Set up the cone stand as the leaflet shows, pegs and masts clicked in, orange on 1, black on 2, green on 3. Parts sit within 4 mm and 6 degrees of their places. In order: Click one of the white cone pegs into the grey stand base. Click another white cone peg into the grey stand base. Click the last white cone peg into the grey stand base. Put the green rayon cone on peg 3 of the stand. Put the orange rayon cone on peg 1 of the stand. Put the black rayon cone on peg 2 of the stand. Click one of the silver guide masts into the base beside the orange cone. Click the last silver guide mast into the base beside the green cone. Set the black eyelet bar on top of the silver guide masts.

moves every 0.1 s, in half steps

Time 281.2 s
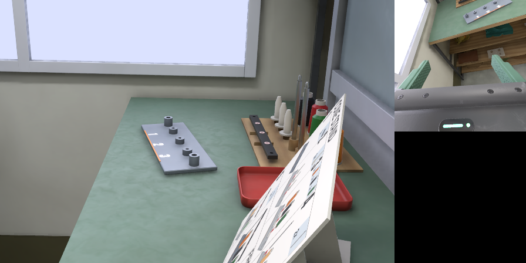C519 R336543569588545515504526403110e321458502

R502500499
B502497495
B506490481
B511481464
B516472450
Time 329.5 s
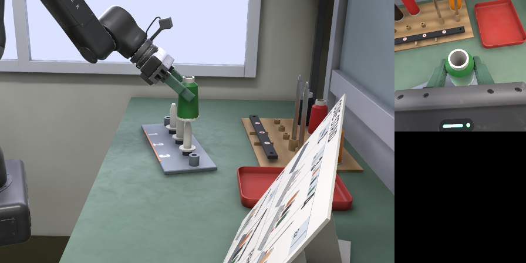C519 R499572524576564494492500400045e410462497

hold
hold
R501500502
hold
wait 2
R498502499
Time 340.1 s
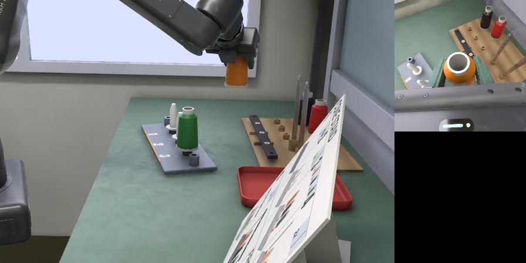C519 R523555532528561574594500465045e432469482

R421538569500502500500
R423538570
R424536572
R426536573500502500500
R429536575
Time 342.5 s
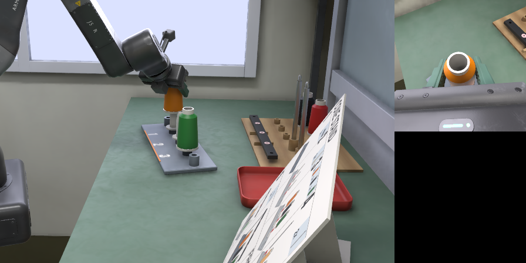C519 R489584568530562573592500461045e426470507

R498550501
R498542499
R497532497
R498524499
R498512499
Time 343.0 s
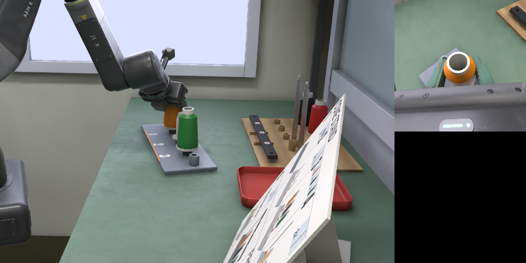C519 R488594568530561573592500462045e433475513

R499502498
hold
hold
R499502498500500500510
hold
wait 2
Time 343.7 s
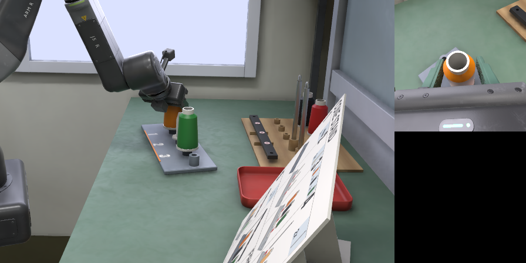C519 R489594568530561573592500461055e434476514

R500486500498502501500
R502464499498506499500
R513442503497512497500
R529428507497516495500
R551428513495522495505
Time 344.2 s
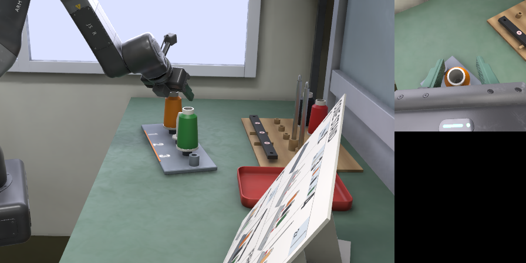C519 R492583569537562569589497454055e425470510

R573438518495526495500
R587454524495528497507
R597472528496530499500
R601486529496534501500
R603496528497534503500
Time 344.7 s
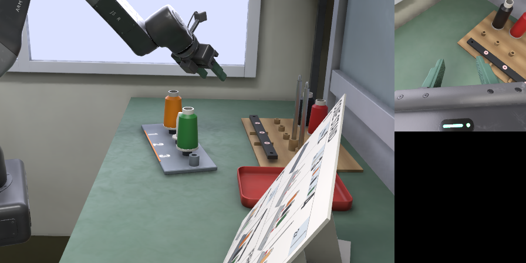C519 R517573576555565553573494432055e426472514

R600502527497534503500
R602504525498536501500
R599504523500536500500
R597506522500536500500
R593508521501536498500
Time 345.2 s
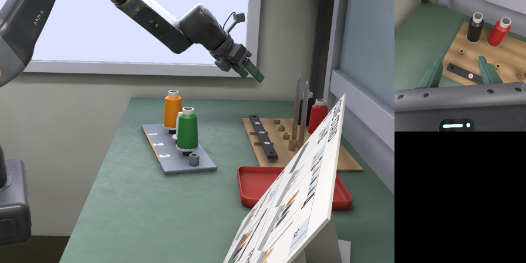C519 R544575583568567531546494411062e439485526

R590512519503536495500
R589514516505536495500
R584516513507536494500
R579520508509534494500
R571522504508532492500
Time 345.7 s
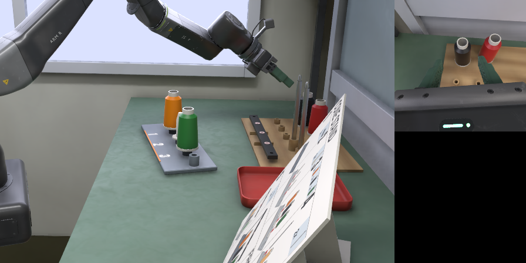C519 R568579588577563509514498401062e452504538

R552518501506524492500
R522508498
hold
R497498497500500500500
hold
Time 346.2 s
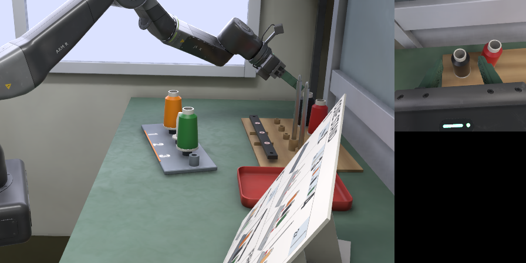C519 R575581588580560502503500400062e456512541

hold
R522526498
R543552499
R552568501
R546560502
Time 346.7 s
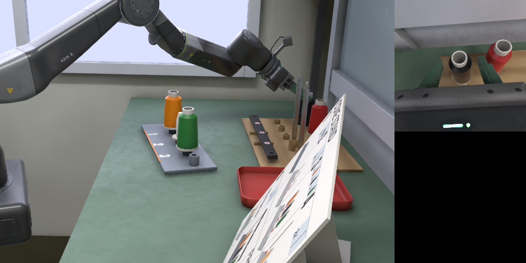C519 R583591588580561502503500400062e462524543

R531546500
R516530498
R505512497
hold
hold
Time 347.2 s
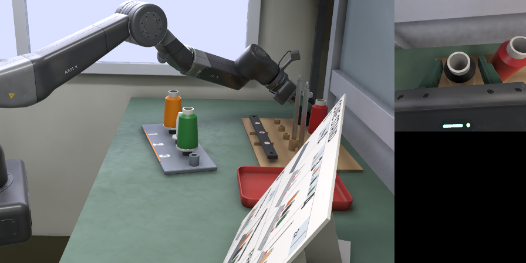C519 R588599588580560502503500400062e466534544

R498498499500500500460
R499498498500500500460
R499500498500500500460
R499500496500500500460
R497500497500500500490
